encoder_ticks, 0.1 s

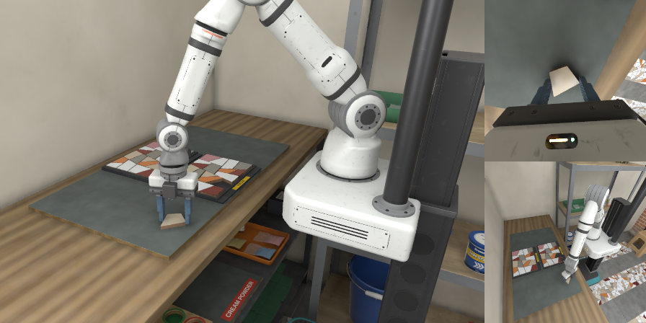R joints -39 40 119 -1 21 109, 415 282 31, 0 0 -100, -94 -35 0, 55. Torso joints 591. Base. Camera -115 985 573, 41 -82 -40, -89 -46 4
1609,2498,3404,2042,2289,3284,55,591,0,0,2048

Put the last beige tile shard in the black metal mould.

1617,2473,3416,2042,2303,3292,49,591,0,0,2048
